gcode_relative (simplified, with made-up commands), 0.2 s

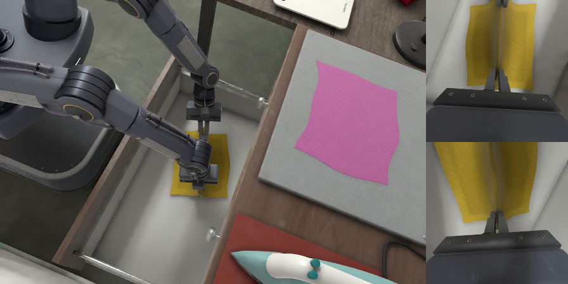R 658 -95 413, 11 3 -99, 95 30 12, 5. L 605 69 416, 24 -42 -88, -95 -30 -12, 7. Camera 697 -427 1408, -5 44 -90, 93 36 12

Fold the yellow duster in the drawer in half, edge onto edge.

T1 G91 G1 X5.4 Y-8.9 Z29.2 A1.8 B-6.2 C-3.3 S0.0
T2 G91 G1 X15.7 Y-6.2 Z29.4 A1.8 B-5.8 C-3.4 S2.6
